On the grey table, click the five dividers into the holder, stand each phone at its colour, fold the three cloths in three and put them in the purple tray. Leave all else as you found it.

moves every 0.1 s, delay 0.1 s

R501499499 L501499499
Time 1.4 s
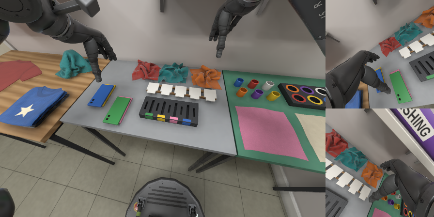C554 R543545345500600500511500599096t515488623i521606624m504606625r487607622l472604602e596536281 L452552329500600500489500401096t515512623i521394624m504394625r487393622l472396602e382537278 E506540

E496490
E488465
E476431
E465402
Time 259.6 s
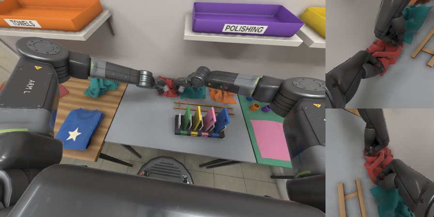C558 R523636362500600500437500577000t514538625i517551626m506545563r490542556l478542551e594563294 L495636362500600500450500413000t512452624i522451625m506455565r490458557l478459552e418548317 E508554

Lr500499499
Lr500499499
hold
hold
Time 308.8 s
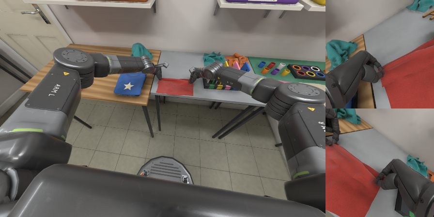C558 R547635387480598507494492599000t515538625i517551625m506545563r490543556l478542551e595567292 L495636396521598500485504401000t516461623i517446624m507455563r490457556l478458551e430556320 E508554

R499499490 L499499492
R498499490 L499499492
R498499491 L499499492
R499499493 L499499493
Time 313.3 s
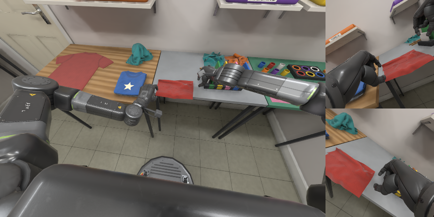C558 R552613363485597519501480598017t515525624i515569625m506543574r490540566l479539560e616557277 L490619348531577556489562422017t515475624i515430625m506457574r490460566l479461559e399568306 E508554

R494500497499501505500
R490501495497502508500e499499501
R486501493496503511500e499498501
R482501491495503515500
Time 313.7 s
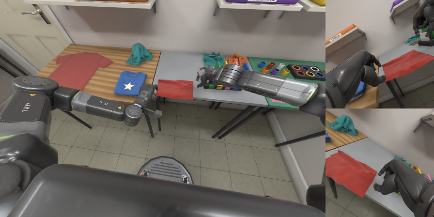C558 R549614362479596518504483598017t515525624i515569625m506543574r490540566l479539560e616557277 L490620348531577556489562422017t515475624i515430625m506457574r490460566l479461559e399568306 E508554

R478501489493504519500e500502500
R476499487491506522500e500501500
R473498486490507525500e500501500
R471497484488508528500e500503500
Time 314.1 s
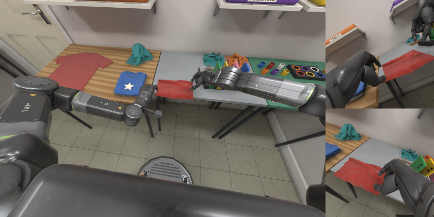C558 R537614357450586510515498599017t515525624i515569625m506543574r490540566l479539560e616558277 L490620348531577556489562422017t515475624i515430625m506457574r490460566l479461559e399568306 E508554

R471494483485509530500e500503500
R470491483482511532500e500504499
R470487483479512535500e500504499
R472485483476513537500e500504499
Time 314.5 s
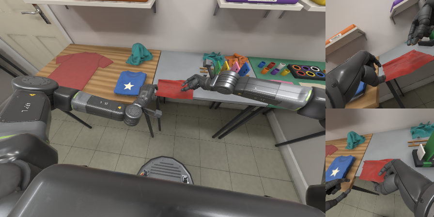C558 R523610350418557503523530593017t515525624i515569625m506543574r490540566l479539560e616560276 L490619348531577556489562422017t515475624i515430625m506457574r490460566l479461559e399568306 E508554

R475483485474514538500e500504499
R477480487472515538500e500504499
R481480488468515540500e500505499
R485480491465516541500e500505499
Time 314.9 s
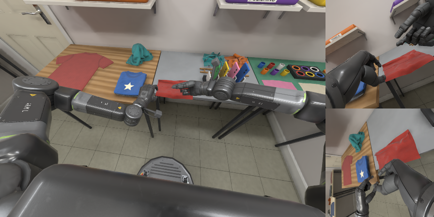C558 R512601345401505511511573567017t515525624i515569625m506543574r490540566l479539560e616562276 L490620348531577556489562422017t515475624i515430625m506457574r490460566l479461559e399569306 E508554

R490480494463516541500e500504499
R493481496461515542500e500504499
R498484499460515542500e500505499
R502487501459515542500e500505499
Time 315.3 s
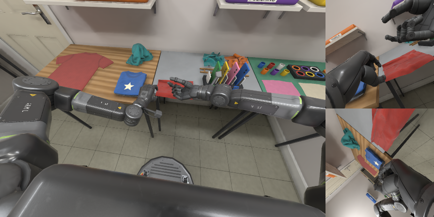C558 R509592344415465539474593527017t515525624i515569625m506543574r490540566l479539560e617564275 L490620348531577556489562422017t515475624i515430625m506457574r490460566l479461559e399568306 E508554

R506491502458515542500e500505499
R508496503458514543500e500506499
R511500504459514543500e500506498
R512504503461513542500e500506498
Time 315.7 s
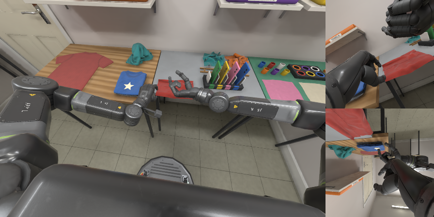C558 R514588348461462584417554485017t515525624i515569625m506543574r490540566l479539560e617566274 L490619348531577556489562422017t515475624i515430625m506457574r490460566l479461559e399568306 E508554

R514508503462513542500e500506498
R515511502463513542500e500506498
R516513501465514541500e500506498
R516515499467514540500e500505498
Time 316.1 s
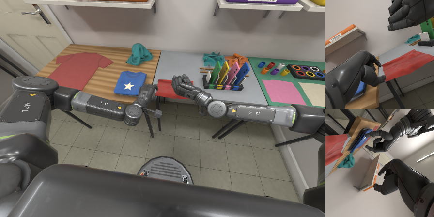C558 R521594350492501600401486492017t515525624i515569625m506543574r490540566l479539560e617568274 L490619348531577556489562422017t515475624i515430625m506457574r490460566l479461559e399568306 E508554

R515516497470515539500e500505498
R515517496473515537500e499505499
R514518495475515535500e500505499
R515517495477515532500e500504498
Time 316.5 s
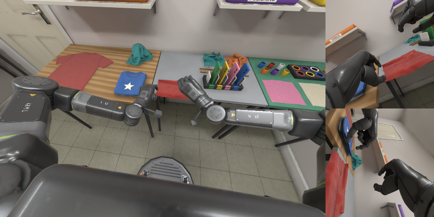C558 R528602349500538592422443524017t515525624i515569625m506543574r490540566l479539560e617570273 L490620348531577556489562422017t515475624i515430625m506457574r490460566l479461559e399568306 E508554

R514516494480516529500e500503499
R513515492483516527500e499503500
R512515492485515524500e500504499
R512513493487513521500e499503499
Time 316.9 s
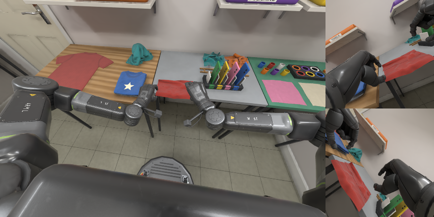C558 R534611346496564577462428558017t515525624i515569625m506543574r490540566l479539560e617572272 L490620348531577556489562422017t515475624i515430625m506457574r490460566l479461559e399568306 E508554

R511511493489512519500e500502499
R510510493491512516500e500502500
R508508493493510512500e499502500
R506506494495508510500e499501500
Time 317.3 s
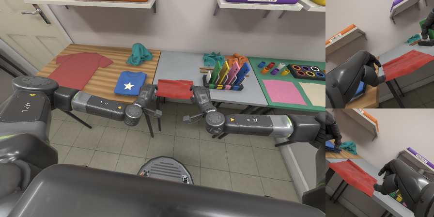C558 R539617343489575566498434575017t515525624i515569625m506543574r490540566l479539560e617573272 L490619348531577556489562422017t515475624i515430625m506457574r490460566l479461559e399568306 E508554

R505505496496506508500e499501500
R503503497497504505500
R502501498498502502500
hold
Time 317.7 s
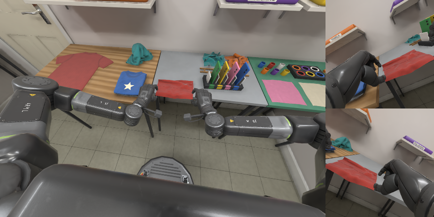C558 R540619341486577563511438578017t515525624i515569625m506543574r490540566l479539560e617573271 L490619348531577556489562422017t515475624i515430625m506457574r490460566l479461559e399568306 E508554

hold
R500502501501500500500t500498500i500502500 L500503502t500502500i500498500
R501506503502500500500t500493500i500507500 L500507504502499501500t500507500i500493500
R502511506503499500500t500493500 L500511506503499501500
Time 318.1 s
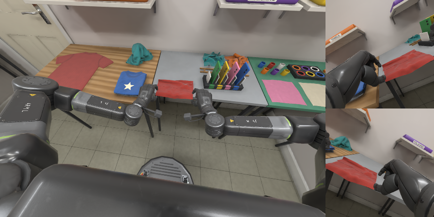C558 R541620341486577563512438578017t515525624i515570625m506543574r490540566l479539560e617574271 L490620349531577556489562422017t515476624i515430625m506457574r490460566l479461559e399569306 E508554

R503514508504499500500 L499513508503498501500
R503516509505499501500e496508501 L499515509504498502500
R503517510505499501500 L499517510505498502500
R504518511505499501500 L499519511505498502500e511511503
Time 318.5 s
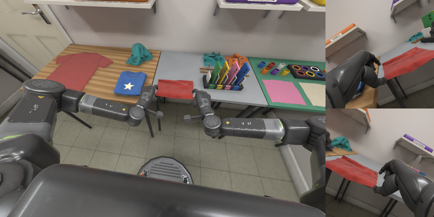C558 R542626345485573567511434575027t515518624i515576625m506543574r490540566l479539560e615577271 L489626353528574561489565425027t515482624i515424625m506456574r490460566l479461559e402573306 E508554

R504518511504499501500 L499518511505498501500e512511503
R503517510503499500500 L500517511504498501500
R503517510503499500500 L500518510502499501500
R502516511 L501516511
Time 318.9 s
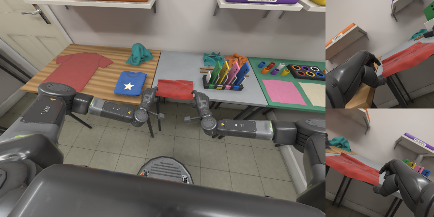C558 R543634350483569570510430571027t515518624i515576625m506543574r490540566l479539560e613582272 L489634358525571566490570429027t515482624i515424625m506456574r490460566l479461559e406578307 E508554

R502514512 L501513512
R502509513 L501509514
R502504514e493500507 L502504514e508500504
R502500513e495497507 L502500512e507498504
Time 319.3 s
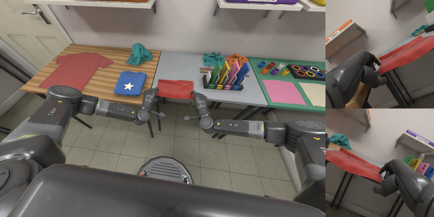C558 R544641356483568571510429570027t515518624i515576625m506543574r490540566l479539560e609585274 L490641364524570567490570430027t515482624i515424625m506456574r490460566l479461559e410581308 E508554

R502499510 L501498510e505498503
R500499504 L500499505
R500498501
L500499499
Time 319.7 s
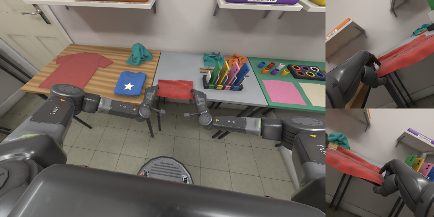C558 R545641360483568571510429570027t515518624i515576625m506543574r490540566l479539560e608584275 L490641368524570567489570430027t515482624i515424625m506456574r490460566l479461559e411581309 E508554

hold
hold
hold
L500499500
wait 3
R500497498t500506500i500495500 L500497498t500494500i499505500
R499495498t500511500i500489500 L500495498t500489500i499510500
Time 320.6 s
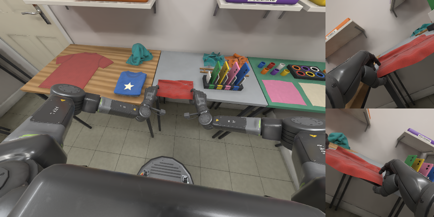C558 R545641360483568571510429570027t515518624i515576625m506543574r490540566l479539560e608584275 L490641368524570567489570430027t515482624i515424625m506456574r490460566l479461559e411581309 E508554

R499493497t500503500i500498500l500500499 L499493497t500497500i500502500
R500492497t501505499i501497499m500500498r500501498l500500498 L499493497t500492499i501507499m500500498r500500498l500500499
R500493497t501509498i501494499m500500497r500500497l501500497 L499493497t501492499i501506499m500500497r500500497l500500497
R499494496m500500497r500500497 L499494496t501491499i501508499m500500497r500500497
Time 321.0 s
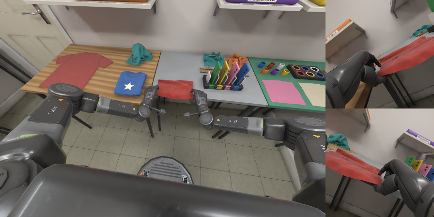C558 R545638359483568571510429570016t515525624i516568625m506544573r490540564l479539558e610583274 L490638367524570567490570430013t515473624i516433625m506456572r490460565l479461558e410580308 E508554

R499495496m500500497r500500497l501500498 L499494495501500500500t500495499i500504499m500500497r500500497l500500497
R500495496t500504500m500500497l500501498 L499495495t500496499i500503499m500500497l500499498
R500497496t500504500i500498500r500501498 Lt500496499i500503499r500499498
Rt500504499i500496499m500500498l500501498 Lt500496500i500503500m500500498r500499498l500499499
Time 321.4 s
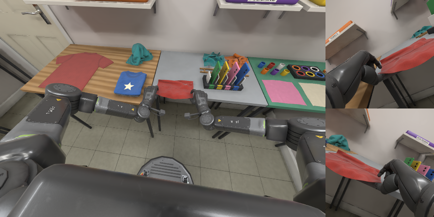C558 R545637358483568571510429570007t516531623i516563624m506544569r490540562l479540556e610583274 L490637365524570567490571430005t516467623i516438624m507456569r490460562l478460555e409579308 E508554

R499499499t499496501i499503501m500500505r500500505l500499504 Lt499505502i499496502m500500506r500500504l500501504
Rt499499501i499501501r500499505 Lt500502501i500497501m500500506
Rt500504499i500496499m500500502r500500502l500500502 Lt499506501i499497501m500500502r500500502l500500502
Rt500498501i500501501m500500502r500500501l500500501 Lt500503500m500500501r500500502l501500501
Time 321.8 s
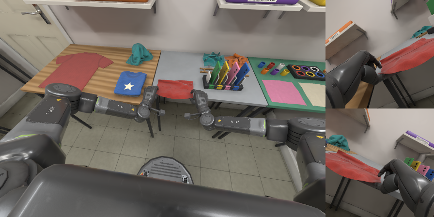C558 R544637357483568571510429570008t515531624i515564625m507543573r490540565l479539559e610583274 L490637365524570567490571430007t515469624i516436625m507457573r490460565l478461559e409579308 E508554

Rt500496501r500500501 Ll501500501
Ri499504501
hold
Rt500501500i500497500 Lt500499500
Rt500506500i500495500 L500499498t500495500i500504500
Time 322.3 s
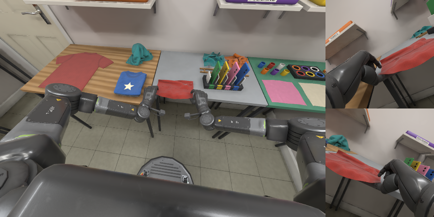C558 R544637358483568571510429570010t515529624i515565626m507543574r490540566l478539559e610583274 L490637365524570567490571430010t515471624i515435625m507457574r490460566l479461560e409579308 E508554

R500500498i501494500 L500499497
Rt500505500i501494500 L500500497t500496500i501505500
R500500497t500505500i501494500 L499500497t500496500i501505500
R499500497t500505500i501494500 L499500497i501505500
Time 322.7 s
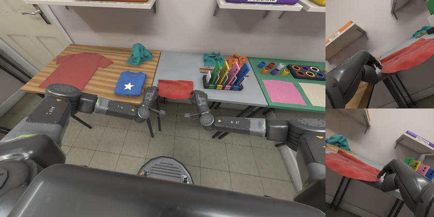C558 R544637357483568571510429570001t515534625i516558626m507543574r490540566l478539559e610583274 L490637365524570567490571430003t515467624i516439625m507457574r490460566l479461560e409579308 E508554

R499500497t500505500i501494500 L499501497t500497500i500505500
R499500497t500505500i501494499 L500501497t500496500i500505500
R500500497t500505500i501494499 L500500497t500496500i500505500
Rt500507499i501494498 Lt500496500i501505500
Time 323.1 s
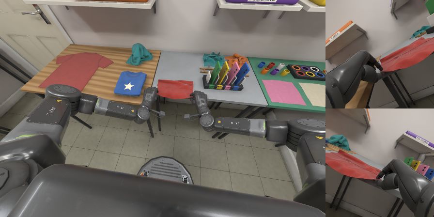C558 R544637356483568571510429570000t515538625i517553626m507543574r490540566l478539559e611583273 L490638364524570567490571430000t515462624i516445626m507457574r490460566l479461560e409580308 E508554

R500500498t500508499i500496499 Lt500496500i501506499
Rt500507497i500494498 Lt500495500i501506498
Rt501513495i501489496m500500498r500500498l501500499 Lt500493499i501506498
Rt502517493i503482493m500500497r500500497l501500497 Lt500494499i500503499
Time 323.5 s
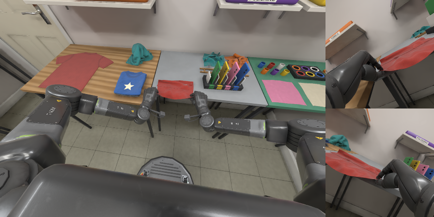C558 R544638356483568571510429570000t514539626i516553626m507543574r490540566l478539559e611584273 L490638364524570567490571430000t515462625i516447626m507457574r490460566l479461560e409580308 E508554

Rt502519493i503482493m500500497 Lt501491497i502509497r500500499l500500499
Rm500500497r500500497l501500497 Lt501486495i502515495m500500497r500500497l500500497
R500495500499501500500m500500497r500500497l501501498 L499495499498500500500t502483493i503518493e499494502
R499489500497502499500m500500497l501501498 L499489500497500500500m500500497r500500497l501500497e496488503
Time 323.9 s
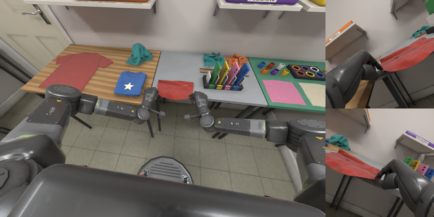C558 R544637356483568571510430570000t512542624i522550625m507543570r490540562l479539555e611583273 L490637363524571566490570429000t515461625i516447626m507457571r490460564l479461557e409579308 E508554

R499481500495502499500m500500497r500500497l500500498 L500482501495501500500i503517493m500500497r500500497l501499498e494484503
R500475500493502498500m500500497l500500498 L499477501493501500500m500500497r500500497l501499498e489480502
R500472501491502498500m500500497r500501497l500500498e506475507 L499472502491501499500m500500497r500500497l500500498e488476501
R500469503490502499500m500500497l500501498e505472508 L500469503491501500500m500500497r500500497l500500498e490472502
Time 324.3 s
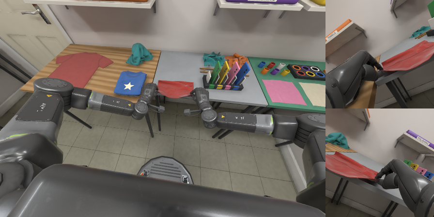C558 R544629356487574566511435575000t511544623i522549625m507543566r490540559l479540553e612578274 L489630364525576560489564424000t515461625i517447626m507457568r490460561l479460555e406573309 E508554

R500467505490501500500e504471506 L500467505490501501500m500500497l500500498e492470502
R501468506490500501500m500501498r499501499l500501499e504471505 L501468506490501501500m500500497r500499497l500499498e494470502
R501468507490500501500r499501499l500501499e503470505 L502467507490500501500e497470503
R501468507490500501500m500501499e502470505 L501468508490500502500m500499498l500499499e499469502
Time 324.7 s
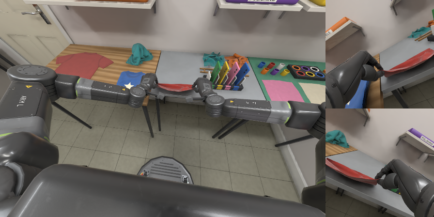C558 R545617358487583554512447584000t510544623i522549625m507544563r490541557l479541552e615566277 L490617366525584548487552416000t515461625i517447626m507457565r491459558l479460552e402561309 E508554

R501467507490500501500m500501499r500501499e501470504 L501467508490500502500r499499499l500499499e500469501
R501467507490500502500e500470503 L500468507490500501500m500499499e501469501
R501469505491501502500r500502499e499472503 L500469505491500501500m500499499r499499499e501471499
R500468503491500501500 L500468503491500501500r500498499e503473499
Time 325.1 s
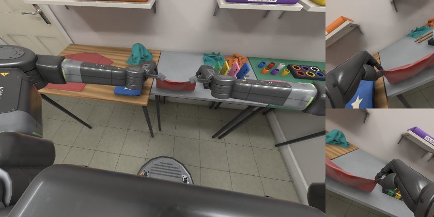C558 R545604361485590542514460591000t510544623i522549625m507545562r490542556l478541551e615553278 L490604369523591535486539409000t515461625i517447626m507456563r490458556l478458551e402548310 E508554

R500468499491500501500 L500468500491500501500e503473498
R500469496492500501500 L500469496492500501500e502474497
R500469494492500501500 L499468494492500501500
R500468494492500501500 L499468494492500501500
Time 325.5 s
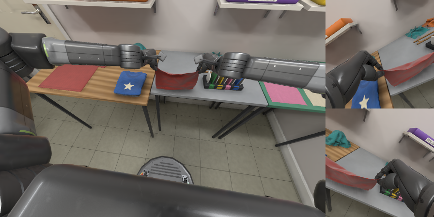C558 R545590360483594530514472595000t510545623i522549625m507545562r490543556l478541551e615542278 L490591368522595524486527405000t515460625i517447626m507455562r490457556l478458551e402536309 E508554

R499469493492500501500 L499469493492500502500
R498470493492500501500 L499471492493500502500
R498475490493500501500 L499475490493500501500
R498481486494500501500 L498481487493500501500e499485494
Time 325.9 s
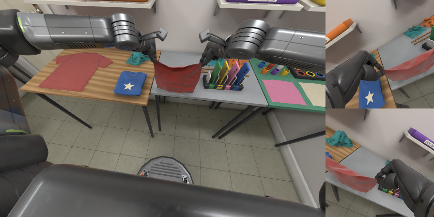C558 R544578357482596519514484598000t510545623i522549625m507545562r490543556l478541551e614534277 L490578365519597513485516402000t515460625i517447626m507455562r490457556l478458551e402528306 E508554

R498487485495500501500 L498487485495500501500
R499492486496500500500e500490496 L498492486496500501500
R499496491e499493498 L498496491
R499498496499500500500 L499497496
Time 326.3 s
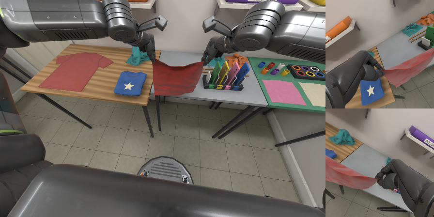C558 R544574351481597512514490598000t510545623i522549625m507545562r490543556l478541551e614529275 L489574360518598506485509402000t515460625i517447626m507455562r490457556l478458551e402523304 E508554

hold
hold
hold
hold
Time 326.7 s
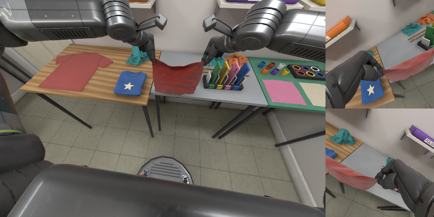C558 R543573351481597512514491599000t510545623i522549625m507545562r490543556l478541551e614529274 L489574359518598506485509401000t515460625i517447626m507455562r490457556l478458551e401523304 E508554

hold
hold
hold
hold
